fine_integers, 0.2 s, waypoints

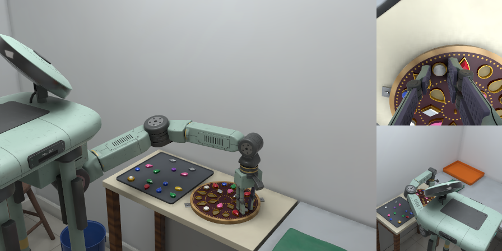R 556 -522 39, 0 0 -100, -79 61 0, 27. Base. Camera -656 -950 913, 80 44 -41, 49 -87 2
55589,-52233,3864,13872,-28177,17,2728,0,0,0

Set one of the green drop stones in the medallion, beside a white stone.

55472,-51461,5764,13864,-28161,93,2729,-9,38,1
